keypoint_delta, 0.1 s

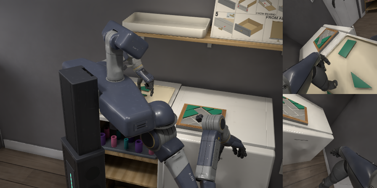R 349 861 1111, 0 100 0, 84 0 54, 96, tips 15 -12 123, 21 106 124, 4 106 125, -13 107 122, -28 104 102. L 31 888 1734, 1 100 1, -86 0 51, 38, tips 15 -11 124, 15 -83 126, 7 -43 74, -10 -40 66, -21 -39 59. Base. Camera 1808, 0 46 89, 100 -1 0

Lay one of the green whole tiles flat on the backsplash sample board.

R500500500500500500500500500t500500500 L452500518493499501502500499t500500500i500500500m500500500r500500500l500499499 B500500500
